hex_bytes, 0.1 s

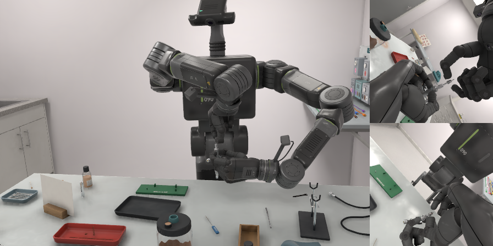R 81 291 934, -1 100 9, -13 -10 99, 7, tips 17 31 107, 18 63 108, 6 43 74, -10 40 66, -21 39 59. L 70 325 938, -70 -21 68, 70 -2 72, 0, tips 18 -36 106, 19 -55 108, 7 -45 62, -11 -43 55, -23 -42 51. Base. Camera 502, -1 24 97, 100 4 0

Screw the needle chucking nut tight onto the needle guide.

7F98007FF81D80181CF8A80081F8008007DB801800800800800800800800800800802806800800800800FFF800800800800800800800800800800800800800800800800800800
